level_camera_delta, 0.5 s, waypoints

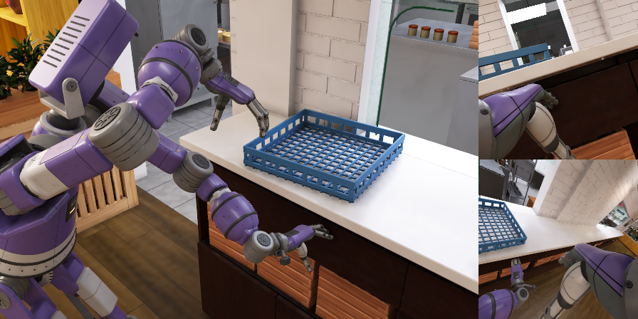R -9 453 993, 0 100 0, 99 0 -17, 96, tips 15 -12 123, 21 106 124, 4 106 125, -13 107 122. L 222 908 1089, 61 78 15, -55 55 -63, 96, tips 15 11 123, 21 -104 125, 4 -104 126, -12 -103 122. Camera 991, -1 48 88, 100 2 0

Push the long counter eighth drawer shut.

R501500500 L501501501500500500500t500500500i500500500m501499499r500496499
